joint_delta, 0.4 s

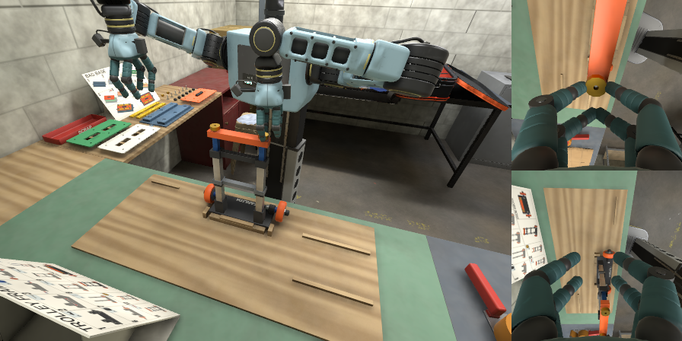R joints 120 43 -96 94 113 -103 -141, 464 -188 440, -2 0 -100, -97 -22 1, 40, tips 18 -28 131, 19 28 131, -19 28 131, -19 -28 131. L joints 106 50 -86 124 -72 102 -84, 358 161 361, -3 8 -100, -94 -34 0, 20, tips 19 17 130, 19 -19 131, -19 -5 126, -19 4 126. Torso joints 809. Base. Camera 876 408 652, -71 -39 -58, -50 86 3

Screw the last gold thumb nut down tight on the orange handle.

R500500500501500500501499t500500500i500500500m500500500r500500500 L492503510502492503423485t499470483i502548464m500530477r500471477 B500500500
